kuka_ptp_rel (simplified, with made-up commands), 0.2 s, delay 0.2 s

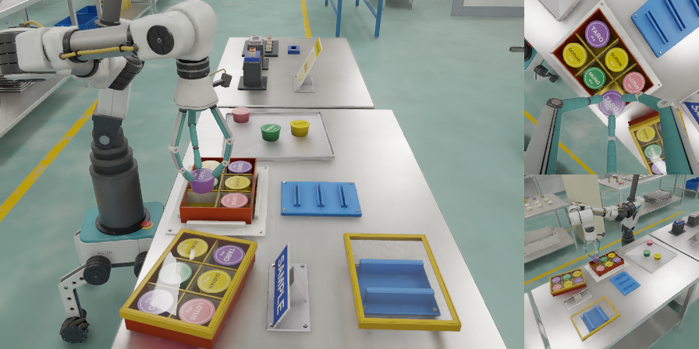R joints 62 120 -43 82 -71 101 -129, 309 -684 105, 0 0 -100, 19 -98 0, 41, tips 0 -26 199, 24 14 199, -24 14 199. Torso joints 163. Base. Camera 317 -1563 598, 11 86 -50, 99 -13 -1

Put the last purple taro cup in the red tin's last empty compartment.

PTP_REL {A1 0.73, A2 0.13, A3 -1.79, A4 0.92, A5 -0.05, A6 -1.30, A7 0.19}
GRIP(26.7)
